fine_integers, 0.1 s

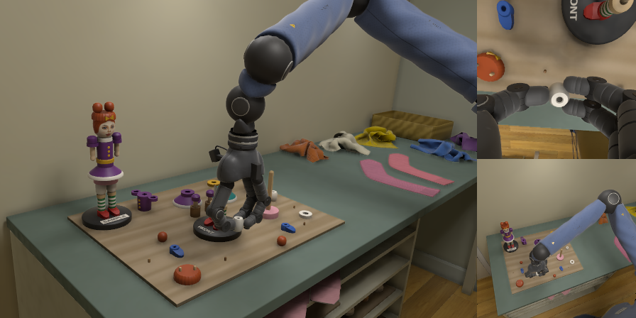R 645 148 83, 0 1 -100, -30 -95 -1, 14, tips 0 -19 158, 15 17 160, -15 18 160. Camera 290 885 488, 42 -86 -30, -89 -46 6
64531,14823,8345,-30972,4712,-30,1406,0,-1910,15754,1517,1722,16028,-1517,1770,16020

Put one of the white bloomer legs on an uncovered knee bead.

67032,11874,11540,-30958,5259,-43,45,0,-1531,15577,1517,1357,15876,-1517,1403,15878
